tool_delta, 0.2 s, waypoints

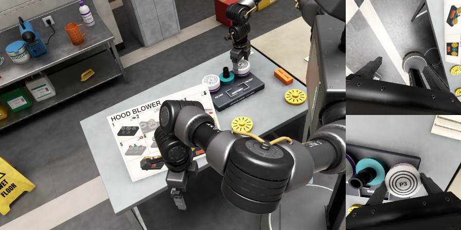R 149 1011 1245, 0 100 0, 63 0 77, 85. L -113 781 464, 0 100 0, 22 0 97, 110. Base. Camera 1100, -14 71 69, 98 19 0

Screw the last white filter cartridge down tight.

R500499500500499500513 L500500500 B500500500
